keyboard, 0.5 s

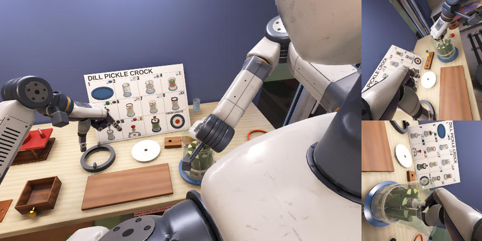R 81 491 476, 43 84 32, -62 2 78, 0, tips 15 42 124, 17 52 125, 7 45 63, -10 43 56, -22 42 51. L -245 404 423, 0 100 1, -70 0 -71, 71, tips 16 12 123, 15 -105 124, 6 -44 74, -10 -40 66, -21 -39 60. Base. Camera 621, -1 63 78, 100 2 0

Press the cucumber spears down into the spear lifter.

R> r15 L> x1
